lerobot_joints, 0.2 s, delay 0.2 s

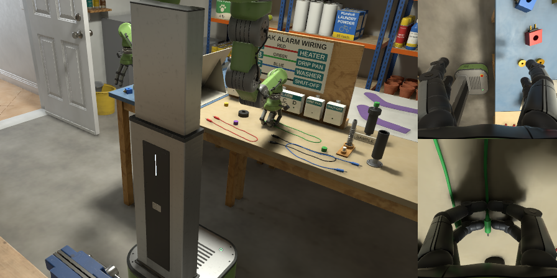R joints -9 -3 42 57 141 117 -22, 508 -129 -2, 1 0 -100, -99 14 0, 0, tips 18 -7 131, 18 8 131, -18 14 130, -18 -13 131. L joints 68 -16 76 49 127 139 -125, 235 589 129, 0 0 -100, 100 -6 0, 126, tips 18 74 147, 18 -74 147, -18 -74 147, -18 74 147. Torso joints 767. Base. Camera -1008 -825 746, 73 51 -46, 60 -80 5
{"right_j1.pos": -8.8, "right_j2.pos": -3.4, "right_j3.pos": 42.1, "right_j4.pos": 56.8, "right_j5.pos": 141.1, "right_j6.pos": 116.8, "right_j7.pos": -22.1, "right_grip.pos": 0, "right_thumb_x.pos": 18.4, "right_thumb_y.pos": -7.5, "right_thumb_z.pos": 130.9, "right_index_x.pos": 18.4, "right_index_y.pos": 7.8, "right_index_z.pos": 130.9, "right_middle_x.pos": -18.4, "right_middle_y.pos": 13.7, "right_middle_z.pos": 130.5, "right_ring_x.pos": -18.4, "right_ring_y.pos": -13.4, "right_ring_z.pos": 130.5, "left_j1.pos": 68.5, "left_j2.pos": -15.7, "left_j3.pos": 75.6, "left_j4.pos": 48.7, "left_j5.pos": 126.7, "left_j6.pos": 139.1, "left_j7.pos": -125.5, "left_grip.pos": 100, "left_thumb_x.pos": 18.4, "left_thumb_y.pos": 74.0, "left_thumb_z.pos": 146.6, "left_index_x.pos": 18.4, "left_index_y.pos": -74.1, "left_index_z.pos": 146.5, "left_middle_x.pos": -18.4, "left_middle_y.pos": -74.1, "left_middle_z.pos": 146.5, "left_ring_x.pos": -18.4, "left_ring_y.pos": 74.1, "left_ring_z.pos": 146.5, "t1.pos": 766.8, "forward.pos": 0.0, "left.pos": 0.0, "turn_left.pos": 0.0}

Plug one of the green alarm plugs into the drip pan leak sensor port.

{"right_j1.pos": -8.7, "right_j2.pos": -3.3, "right_j3.pos": 41.9, "right_j4.pos": 56.6, "right_j5.pos": 141.2, "right_j6.pos": 116.6, "right_j7.pos": -22.1, "right_grip.pos": 0, "right_thumb_x.pos": 18.4, "right_thumb_y.pos": 2.9, "right_thumb_z.pos": 123.8, "right_index_x.pos": 18.4, "right_index_y.pos": -9.5, "right_index_z.pos": 119.9, "right_middle_x.pos": -18.4, "right_middle_y.pos": -2.3, "right_middle_z.pos": 121.4, "right_ring_x.pos": -18.4, "right_ring_y.pos": 2.6, "right_ring_z.pos": 121.6, "left_j1.pos": 68.4, "left_j2.pos": -15.7, "left_j3.pos": 75.6, "left_j4.pos": 48.8, "left_j5.pos": 126.7, "left_j6.pos": 139.1, "left_j7.pos": -125.4, "left_grip.pos": 100, "left_thumb_x.pos": 18.4, "left_thumb_y.pos": 74.0, "left_thumb_z.pos": 146.6, "left_index_x.pos": 18.4, "left_index_y.pos": -74.1, "left_index_z.pos": 146.5, "left_middle_x.pos": -18.4, "left_middle_y.pos": -74.1, "left_middle_z.pos": 146.5, "left_ring_x.pos": -18.4, "left_ring_y.pos": 74.1, "left_ring_z.pos": 146.5, "t1.pos": 766.7, "forward.pos": -0.1, "left.pos": -0.1, "turn_left.pos": 0.0}
